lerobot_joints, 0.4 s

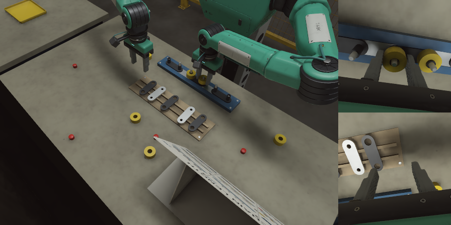R joints 102 33 -107 110 -85 77 -106, 530 -116 107, 1 -1 -100, 0 -100 1, 58. L joints 91 32 -106 133 -99 78 -78, 367 84 48, -1 -1 -100, 0 -100 1, 38. Torso joints 622. Base. Camera 987 446 742, -45 -40 -80, -68 73 2
{"right_j1.pos": 102.2, "right_j2.pos": 33.5, "right_j3.pos": -107.3, "right_j4.pos": 110.1, "right_j5.pos": -84.9, "right_j6.pos": 77.1, "right_j7.pos": -105.6, "right_grip.pos": 53, "left_j1.pos": 91.3, "left_j2.pos": 31.7, "left_j3.pos": -105.7, "left_j4.pos": 132.9, "left_j5.pos": -99.4, "left_j6.pos": 77.9, "left_j7.pos": -78.0, "left_grip.pos": 35, "t1.pos": 622.3, "forward.pos": 0.0, "left.pos": 0.0, "turn_left.pos": 0.0}

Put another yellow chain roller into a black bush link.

{"right_j1.pos": 98.0, "right_j2.pos": 21.6, "right_j3.pos": -105.6, "right_j4.pos": 91.8, "right_j5.pos": -83.7, "right_j6.pos": 77.5, "right_j7.pos": -111.5, "right_grip.pos": 53, "left_j1.pos": 90.2, "left_j2.pos": 31.5, "left_j3.pos": -106.5, "left_j4.pos": 132.4, "left_j5.pos": -101.0, "left_j6.pos": 77.4, "left_j7.pos": -77.9, "left_grip.pos": 48, "t1.pos": 622.3, "forward.pos": 0.2, "left.pos": 0.1, "turn_left.pos": 0.0}
